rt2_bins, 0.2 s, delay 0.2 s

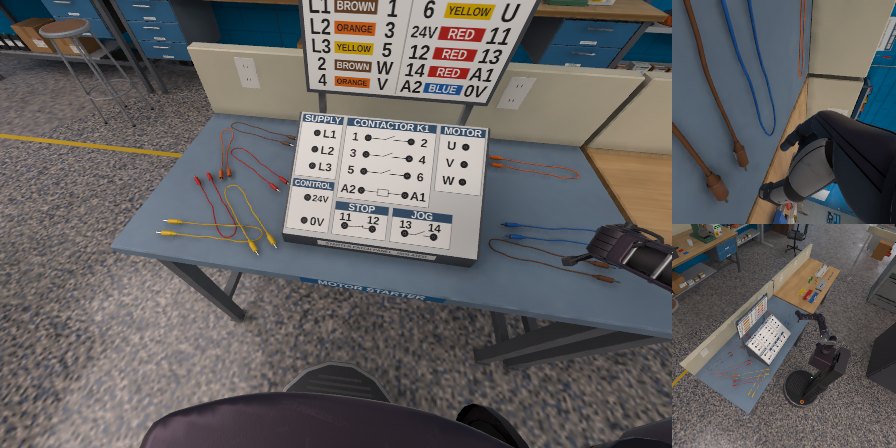R 480 -622 59, -17 -73 -66, 98 -22 0, 29, tips 13 10 106, 13 67 106, 5 37 62, -8 34 55, -18 33 49. Base. Head 6 55. Camera 123 4 583, 57 7 -82, 11 -99 0

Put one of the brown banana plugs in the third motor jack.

0 128 128 127 128 128 128 196 128 131 128 128 127 128 128 128 128 128 128 128 128 128 128 128 128 128 128 128
